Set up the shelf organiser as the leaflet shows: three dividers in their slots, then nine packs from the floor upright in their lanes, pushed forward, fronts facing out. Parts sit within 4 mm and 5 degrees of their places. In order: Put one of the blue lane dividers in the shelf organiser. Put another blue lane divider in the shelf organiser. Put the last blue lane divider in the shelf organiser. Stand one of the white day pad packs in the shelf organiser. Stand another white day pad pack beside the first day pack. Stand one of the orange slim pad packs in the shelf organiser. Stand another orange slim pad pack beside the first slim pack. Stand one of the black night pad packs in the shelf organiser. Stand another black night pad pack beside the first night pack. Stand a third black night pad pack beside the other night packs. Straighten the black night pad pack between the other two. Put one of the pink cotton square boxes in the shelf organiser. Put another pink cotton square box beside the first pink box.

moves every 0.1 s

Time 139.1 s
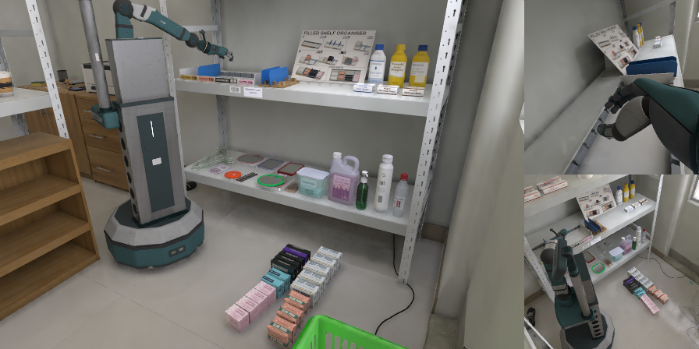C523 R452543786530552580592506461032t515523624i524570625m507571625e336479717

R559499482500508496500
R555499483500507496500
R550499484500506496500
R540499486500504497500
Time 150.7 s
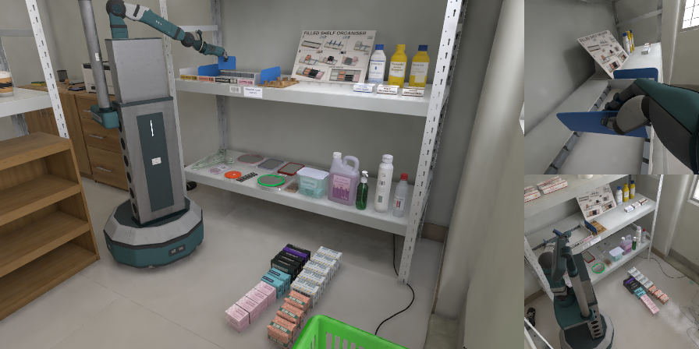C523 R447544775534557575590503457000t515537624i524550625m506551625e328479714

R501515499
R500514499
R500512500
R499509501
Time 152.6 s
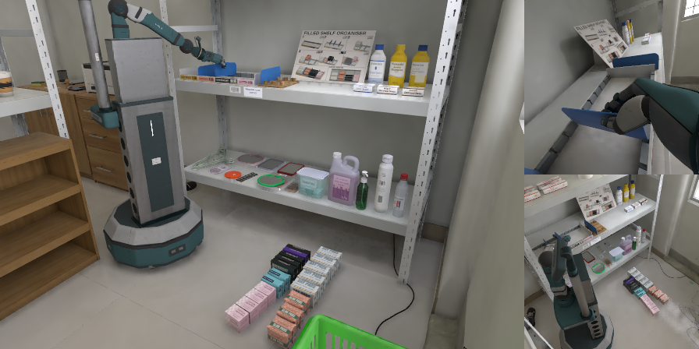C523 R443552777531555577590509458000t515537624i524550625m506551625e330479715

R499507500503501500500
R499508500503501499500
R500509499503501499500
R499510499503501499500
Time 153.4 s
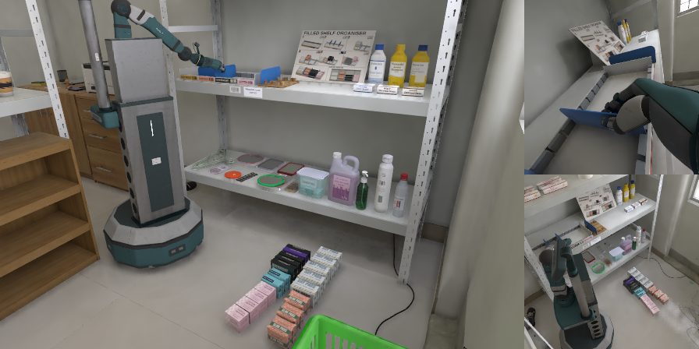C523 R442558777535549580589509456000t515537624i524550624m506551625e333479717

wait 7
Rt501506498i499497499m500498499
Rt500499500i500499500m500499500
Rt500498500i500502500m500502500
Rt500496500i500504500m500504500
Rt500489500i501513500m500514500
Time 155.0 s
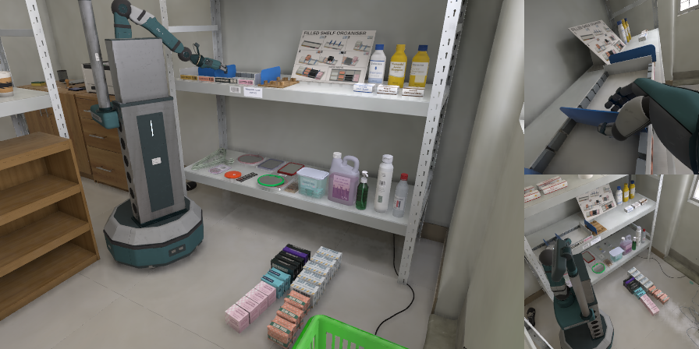C523 R442559777534549580589509456032t515524624i524571625m506571625e334479717

Rm500499500
R500498500
R500495500
R501488500
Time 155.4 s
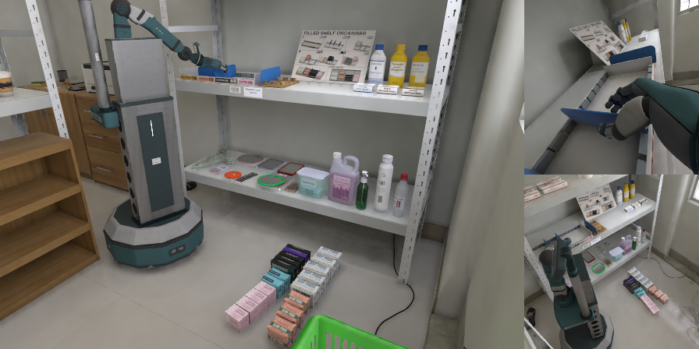C523 R442557777534549580589509456032t515523624i524571625m506570625e333479717

R501480501
R507474502500500499500
R516473503499500499500
R530477503498501498500
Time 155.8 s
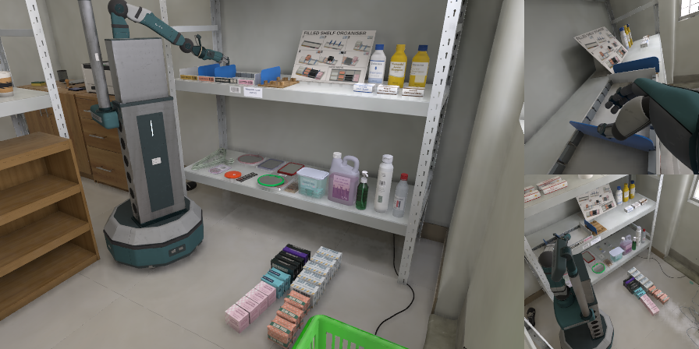C523 R447546778535549580589508456032t515523624i524571625m506570625e330479715

R543484503498502497500
R551491501498502496500
R552495500497502496500
R543497499498502497500
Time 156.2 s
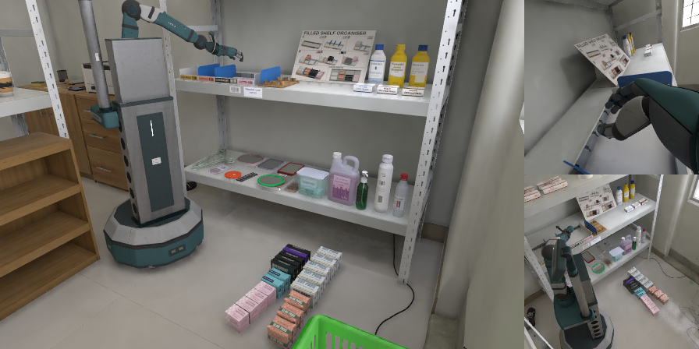C523 R467543779539551577589502454032t515523624i524571625m506570625e344481721

R530499498499502498500
R517499498
R507499498
R502500498500500499500
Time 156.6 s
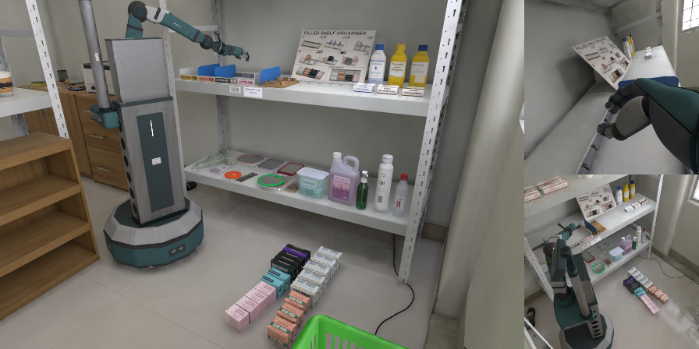C523 R474542779541551576588501452032t515523624i524571625m506570625e351482723

hold
hold
R500500500
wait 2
B497500500
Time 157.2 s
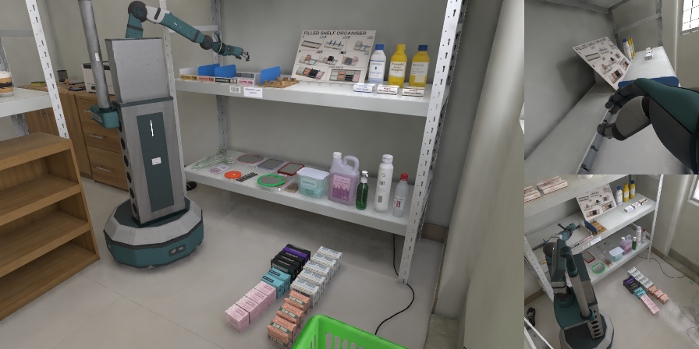C523 R474542779541550576588500452032t515523624i524571625m506570625e351482723

B487500499
B472500497
B458500495
B448500494
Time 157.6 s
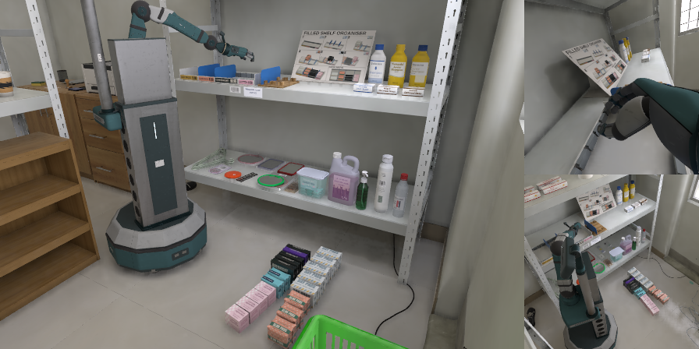C523 R483542767542550576588500452032t515523624i524571625m506570625e358482715

B442500493
B440500493
B440501493
B445501493
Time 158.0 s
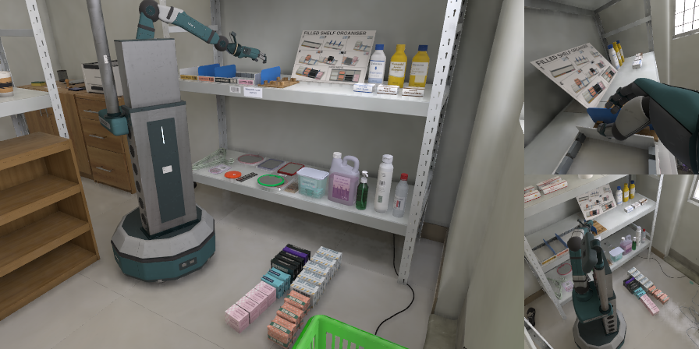C523 R500542744543550575586500450032t515523624i524571625m506570625e374482695

B454500496
B467500499
B481500498
hold
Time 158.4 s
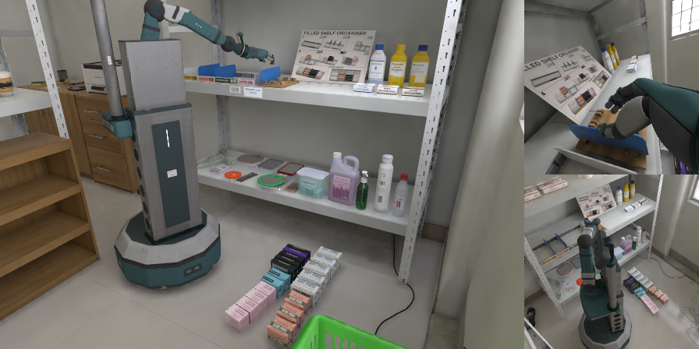C523 R508542733544550574586500449032t515523624i524571625m506570625e383482683

hold
hold
hold
R499503500
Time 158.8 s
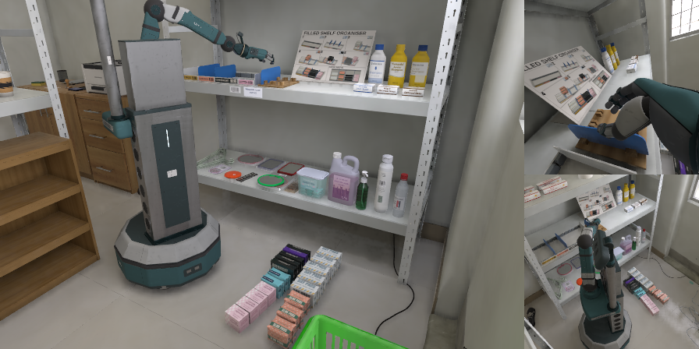C523 R508543734544550574586500449032t515523624i524571625m506570625e383482683

R498507501501500500500
R498513501
R498517501501500499500
R499520502501500499500
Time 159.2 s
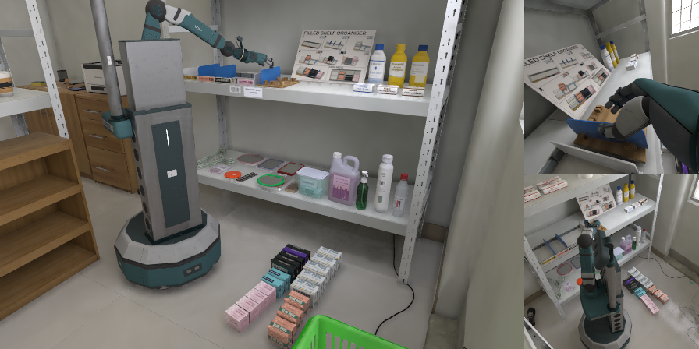C523 R507548734544549575586500449032t515523624i524571625m506570625e385483683

R500520503
R501518503
R501515503
R501511502500500500500
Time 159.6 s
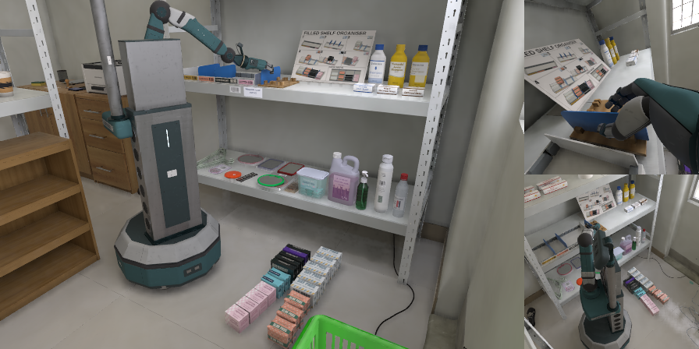C523 R508556735544549575586500450032t515523624i524571625m506570625e389484685

R501508502
hold
hold
Rt500505500i500497500m500495500
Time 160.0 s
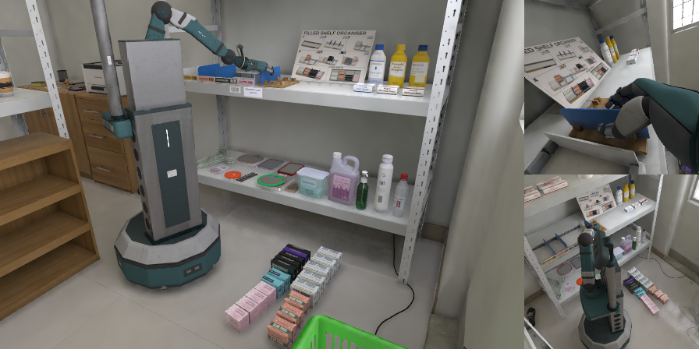C523 R508557736544549576586500450032t515523624i524571625m506570625e390485685

hold
Ri500497500
Rt500504500i500497500m500495500
Rt500504500i500497500m500495500
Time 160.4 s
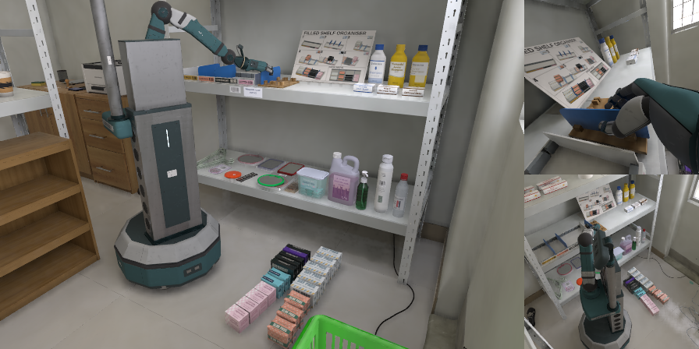C523 R508557736544549576586500450021t515529624i524567625m506564625e390485685

Ri500497500
Rt500504500i500497500m500495500
Rt500504500i500497500m500495500
Rt500504500i500497500m500495500
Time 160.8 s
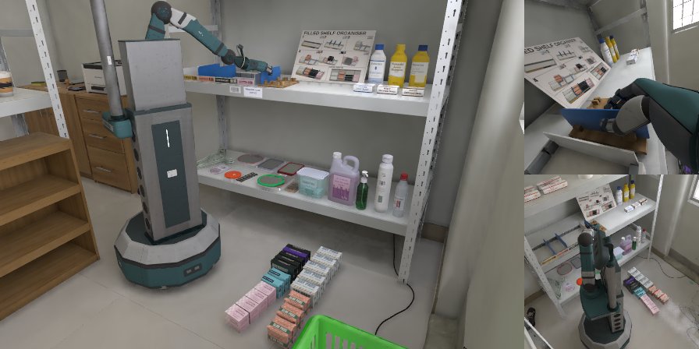C523 R508557736544549576586500450012t516534624i524563625m506558625e390485685

Rt499504500i500496500m500495500
Rt499504500m500495500
Rt500504500i500496500m500495500
Rt500504500i500496500
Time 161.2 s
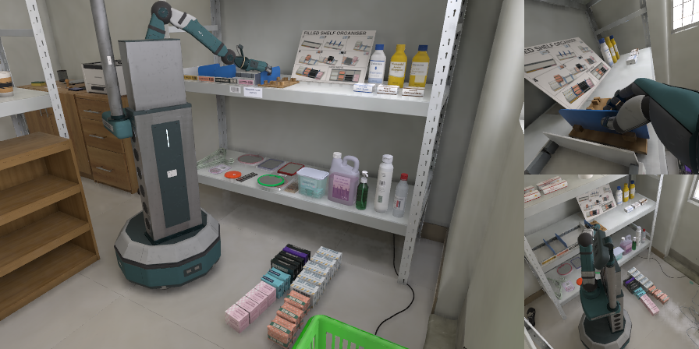C523 R508557736544549576586500450004t515537625i524559625m506553626e390485685

Rt500499500m500500499
Ri500496500m500500499
R500500500500500500500i500496500
Ri500496500
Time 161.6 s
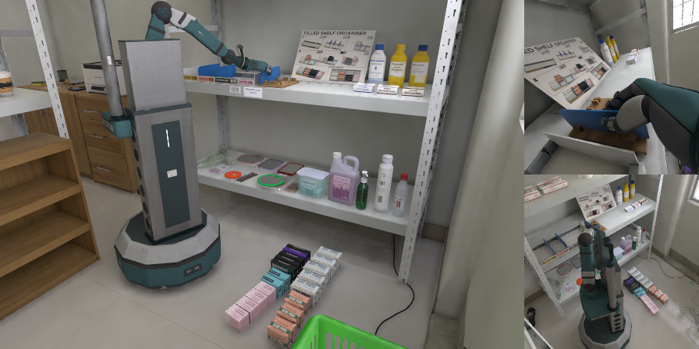C523 R508557736544549576586500450003t515536625i524554625m506554625e390485685

Ri500496500
Rt500505499i500499500m500498499
Rt501510497i499498499m500496498
Rt501515495i499496497m500494497
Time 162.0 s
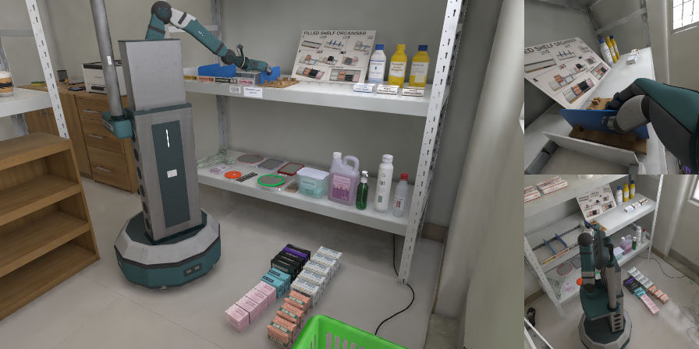C523 R508557736544549576586500450000t515538624i524553625m507553625e390485685

hold
Rt501511496i499494498m499493497
hold
hold
R500496500i498495498
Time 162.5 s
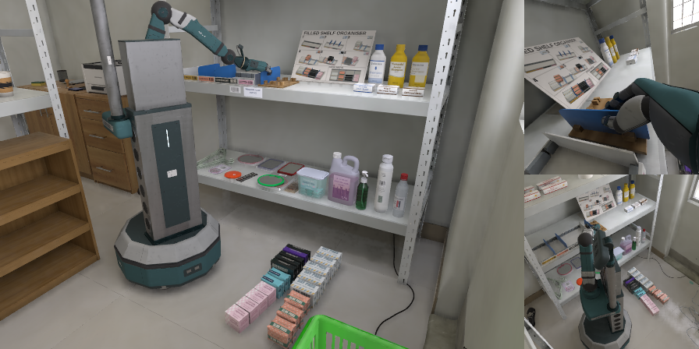C523 R508557736544549576586500450000t515539624i524552625m506552625e390485685

R499492500
R499484500
R499475501
R500466501
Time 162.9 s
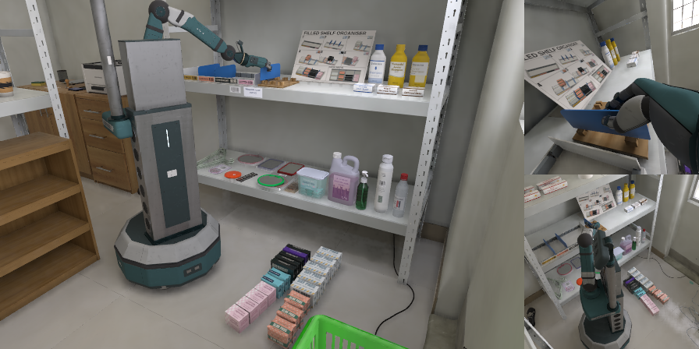C523 R508551736544549576586500450000t515539624i523552625m506552625e387484684

R499460500500500499500
R495462496499500499500
R489470491497500498500
R484487486496500497500
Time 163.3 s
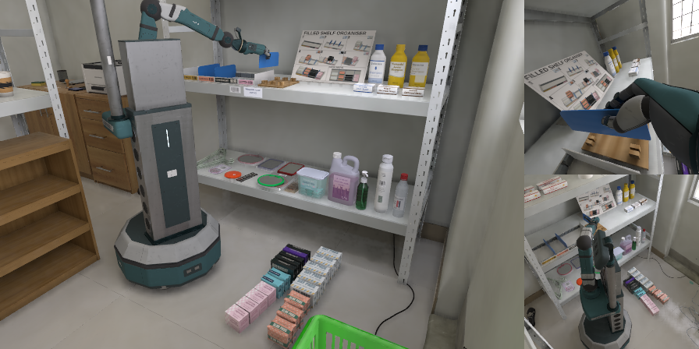C523 R506535734544549575587498450000t515539624i523553625m506552625e379481681

R481504484496500498500
R484512487
R489512491499501499500
R495509496
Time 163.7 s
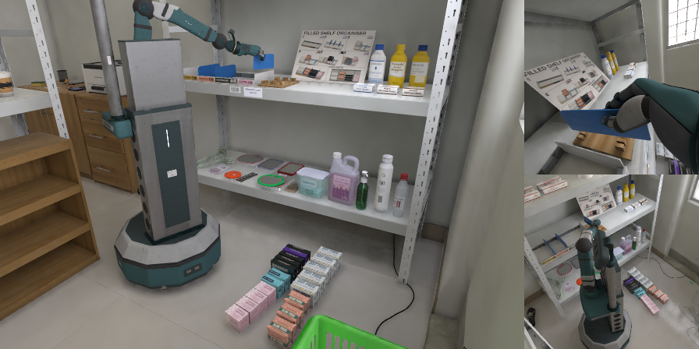C523 R499539728546551573586494450000t515539624i523553625m506552625e373480679

R499503499500500500500
hold
hold
B504500500
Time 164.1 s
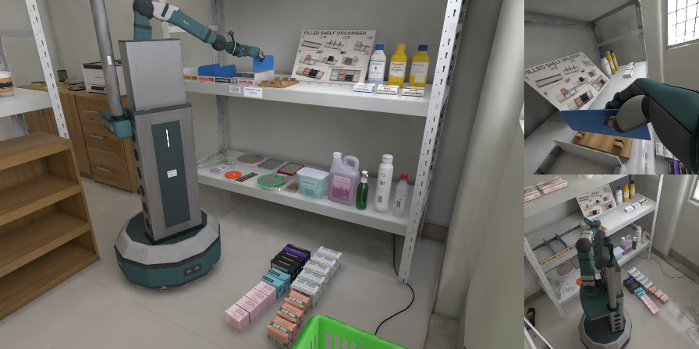C523 R499539728546551573586494450000t515539624i523553625m506552625e373480679

B516500502
B531500504
B545500506
B552500507
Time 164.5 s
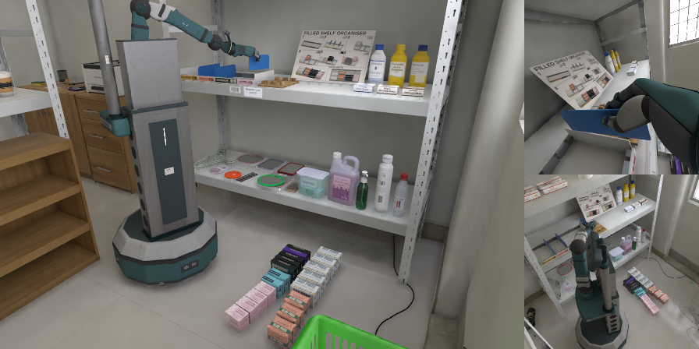C523 R491539738545551573587494450000t515539624i523553625m506552625e365480688

B553500508
B547500508
B535500506
B519500503
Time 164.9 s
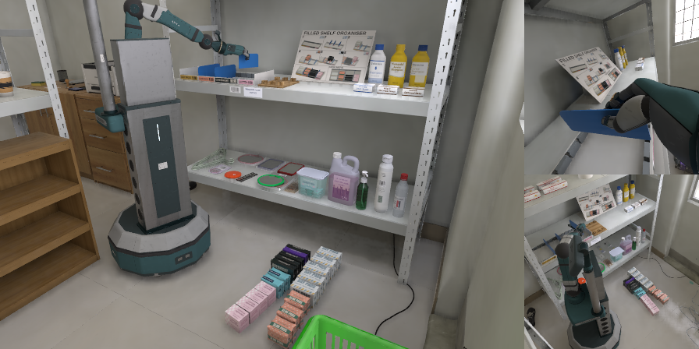C523 R477539757544551574588494452000t515539624i523553625m506552625e353480704

hold
hold
hold
hold
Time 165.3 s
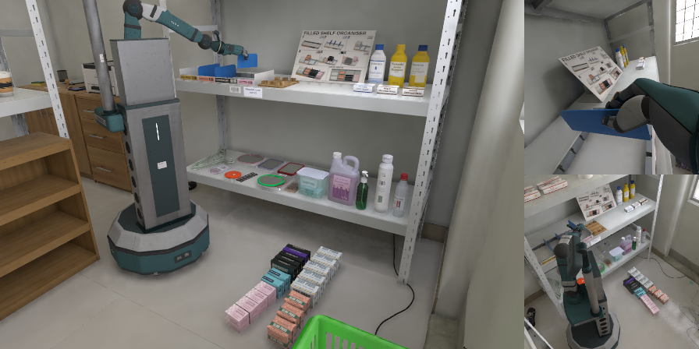C523 R476539758544551574588494452000t515539624i523553625m506552625e352480705

R500500500 B500500500
hold
hold
R502501500499500501500
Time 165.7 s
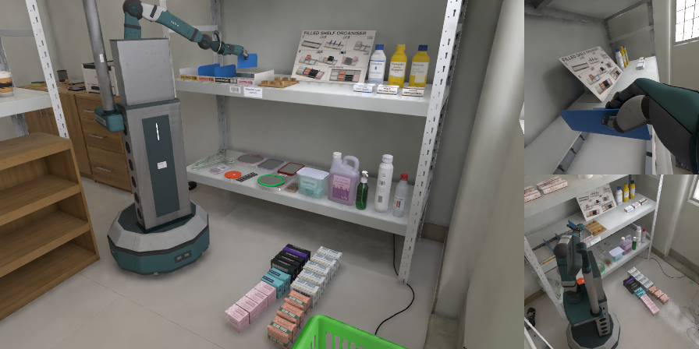C523 R476539758544551574588494452000t515539624i523553625m506552625e352480705

R504503500498499501500
R506507501497499501500
R506511501497499502500
R504514500
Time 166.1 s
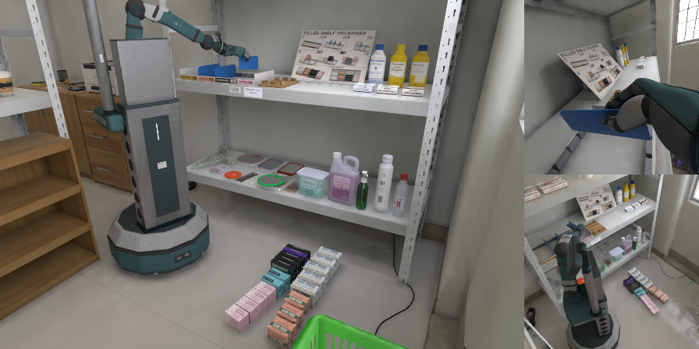C523 R479542758542555572588494453000t515539624i523553625m506552625e355480706

R501514500499500500500
R500514500
R500512500t500511496
R500510500
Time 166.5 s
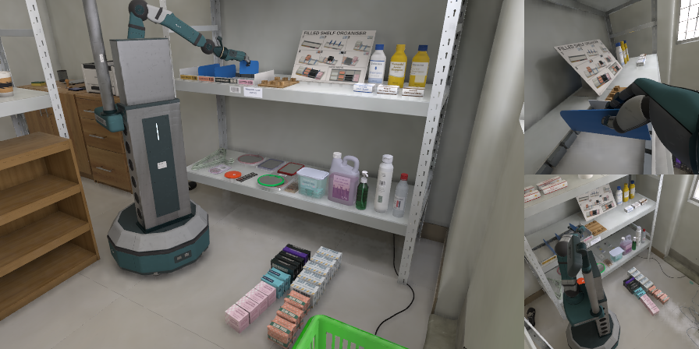C523 R479548758542555572588494454000t515539624i523553625m506552625e358481707

R499509500500500501500
R498507501
R497504502
R497502503
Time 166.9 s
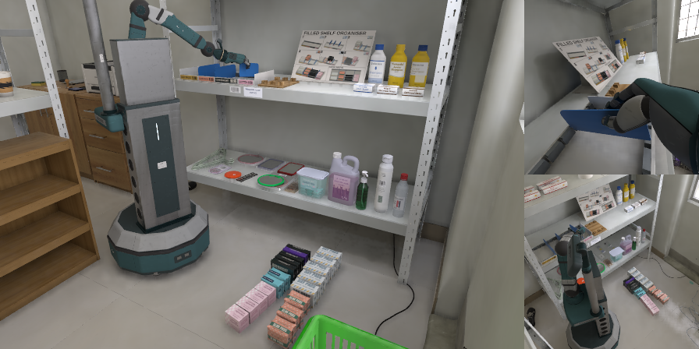C523 R478551758541556572589494454000t515539624i523553625m506552625e359481707

R498501502500500501500
R499501501
hold
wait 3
R500500501501500500500
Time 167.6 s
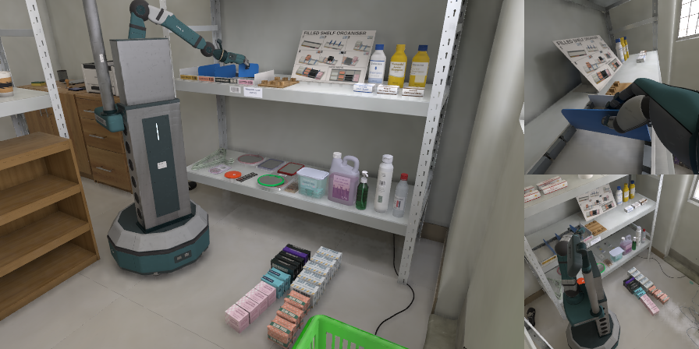C523 R478552759540556572589495454000t515539624i523553625m506552625e359481707

R500501501
R500504501501500500500
R499505501502500499500
R499507501503501499500
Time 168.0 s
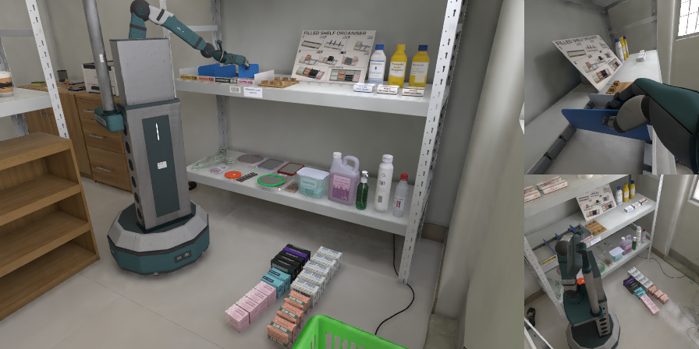C523 R478553759541555573588496453000t515539624i523552625m506552625e359481708

R499509500503501499500
R500510500503501498500
R500511500502501498500
R500510499502501499500
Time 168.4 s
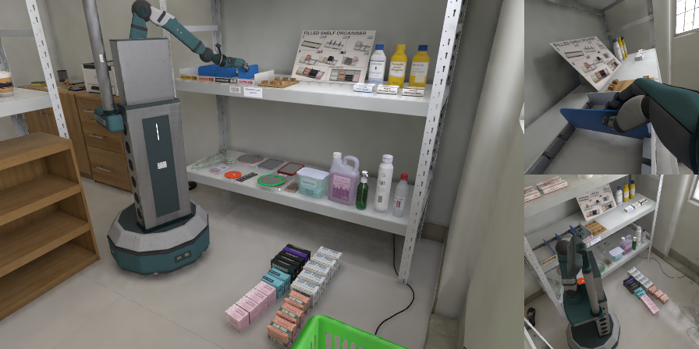C523 R477556758544550575588495452000t514539624i523552625m506552625e361482708

R501508500502501499500
R502505500
R502503500
hold
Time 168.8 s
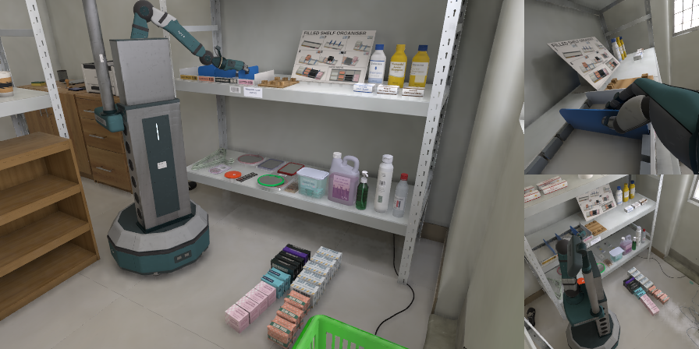C523 R477558758545549575587495451000t514539624i523552625m506552625e363482709

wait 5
Ri500496499
hold
hold
Rt500505499i499498499m500497499
Rt499500500i499500500m500499500
Rt500498500i500502500m500502500
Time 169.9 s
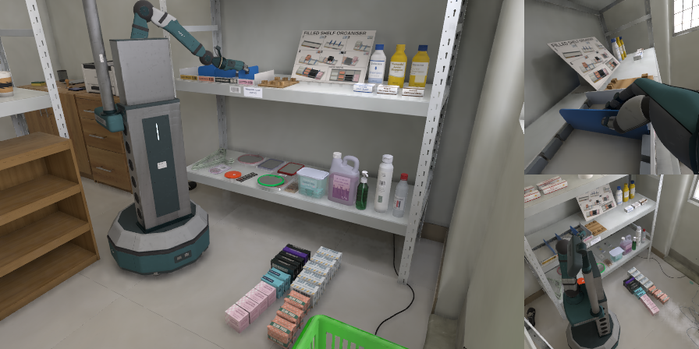C523 R477558758545549575587495451000t514537624i523553625m506552625e363482709

Rt500496500i500504500m500504500
Rt500490500i502515501m500514500
Rt501484500i500515500m500518500
Rt501489500i500513500m500514500
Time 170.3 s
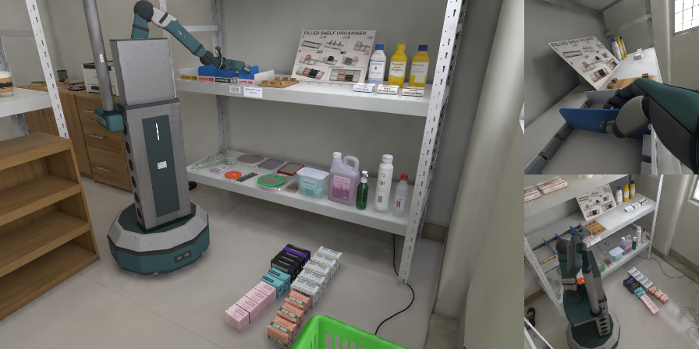C523 R478558758545549575587495451025t515526624i524566626m506566625e363482709

hold
hold
hold
R500498500
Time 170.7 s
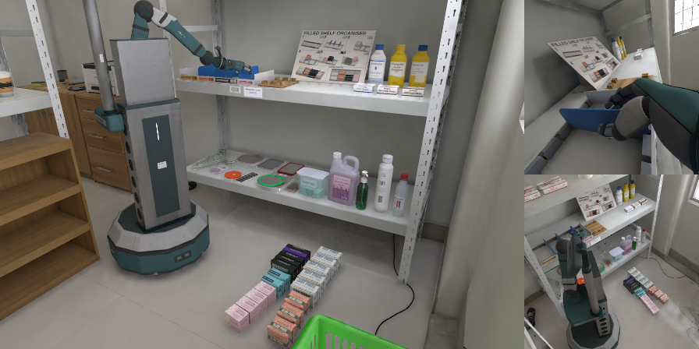C523 R478558758545549575587496451032t515523624i524570625m506570625e363482709

R501495500
R501488500
R502479501
R502473502
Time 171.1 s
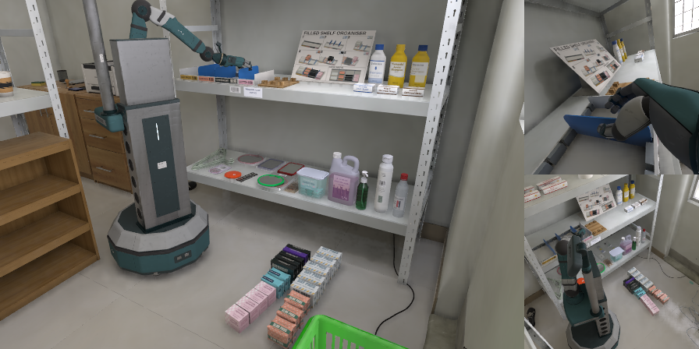C523 R478552758545549575587496451032t515523624i524570625m506570625e360482708

R503472503
R504478503
R504486503
R504493503
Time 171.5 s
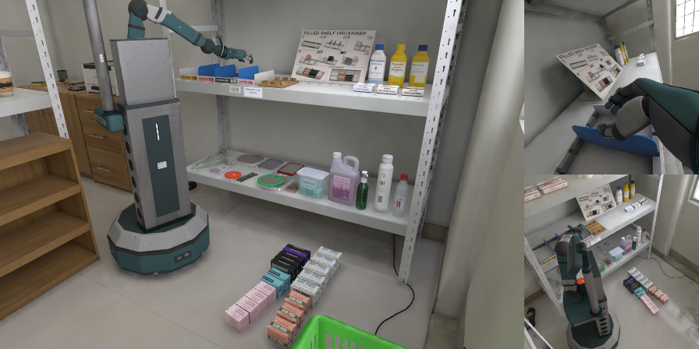C523 R480544760544549575587496451032t515523624i524570625m506570625e357481707

R503496502
R503498502500500499500
R503498502
R504498502500500500500
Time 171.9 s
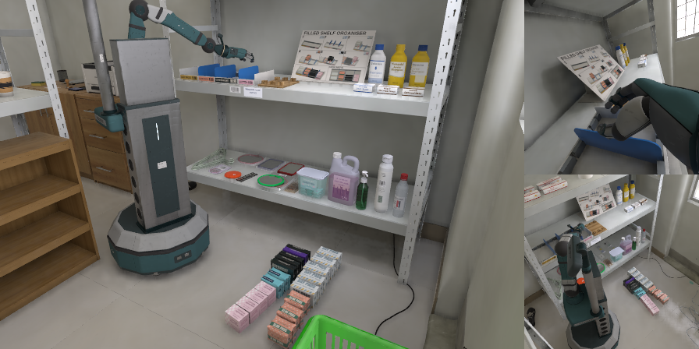C523 R481543760544548575587495452032t515523624i524570625m506570625e358481707

R504498502
R504498502
R503497502
R503497502
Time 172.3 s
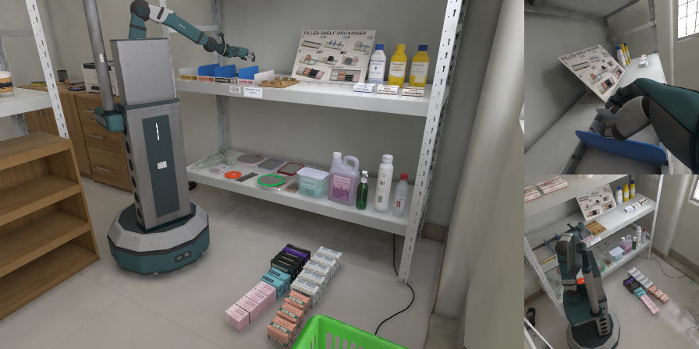C523 R483542761544548576588495452032t515523624i524570625m506570625e359481708

R503497502
R504498502
R504498501
R504497501500500500500
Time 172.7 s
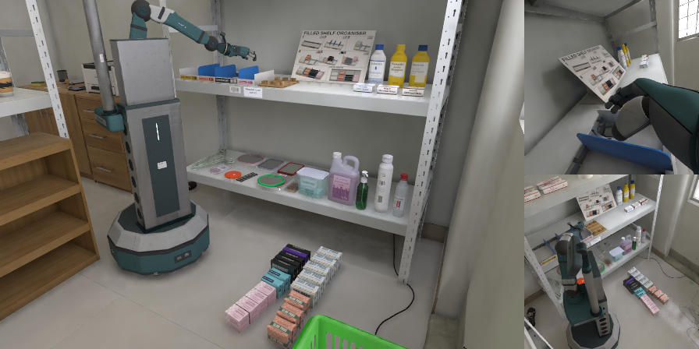C523 R484541762544548576588495452032t515523624i524570625m506570625e360482708

R503497502
R503498502
R504498502
R504497502
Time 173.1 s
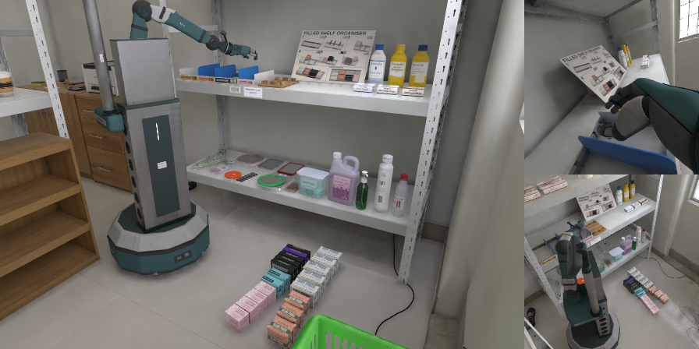C523 R486540763544548576588495452032t515523624i524570625m506570625e361482708

R503497502
R503498501
R504498501
R504497502
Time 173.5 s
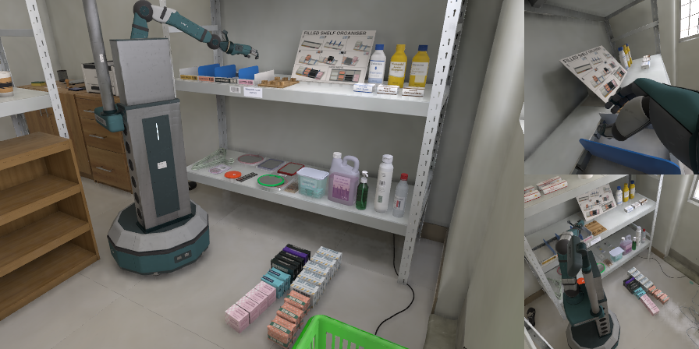C523 R487539764544548576588495452032t515523624i524570625m506570625e362482709

R503497502
R503498502
R503498502500500500500
R503498502
